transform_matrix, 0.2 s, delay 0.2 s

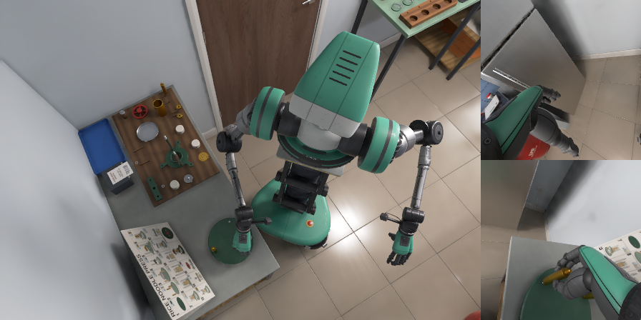R 437 -147 91, 0 -1 -100, 97 26 -1, 12, tips 15 33 124, 24 61 125, 6 59 125, -10 43 56, -22 42 51. L 234 441 119, -1 0 -100, -98 -17 1, 96, tips 15 12 123, 21 -106 124, 4 -106 125, -13 -107 122, -28 -104 102. Base. Camera 619 -23 1609, -35 -18 -92, -35 94 -5
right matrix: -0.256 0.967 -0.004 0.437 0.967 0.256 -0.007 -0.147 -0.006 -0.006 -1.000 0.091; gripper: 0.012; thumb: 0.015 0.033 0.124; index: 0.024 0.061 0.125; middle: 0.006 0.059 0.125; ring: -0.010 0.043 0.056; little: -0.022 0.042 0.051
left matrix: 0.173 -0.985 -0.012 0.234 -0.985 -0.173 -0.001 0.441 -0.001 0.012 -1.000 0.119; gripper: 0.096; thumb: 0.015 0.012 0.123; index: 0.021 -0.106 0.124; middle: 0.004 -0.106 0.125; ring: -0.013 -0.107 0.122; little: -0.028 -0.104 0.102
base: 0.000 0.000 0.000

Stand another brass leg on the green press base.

right matrix: -0.256 0.967 -0.004 0.437 0.967 0.256 -0.007 -0.148 -0.006 -0.006 -1.000 0.085; gripper: 0.000; thumb: 0.017 0.048 0.119; index: 0.022 0.051 0.122; middle: 0.006 0.053 0.123; ring: -0.011 0.043 0.056; little: -0.021 0.042 0.051
left matrix: 0.173 -0.985 -0.011 0.234 -0.985 -0.173 -0.001 0.441 -0.001 0.011 -1.000 0.119
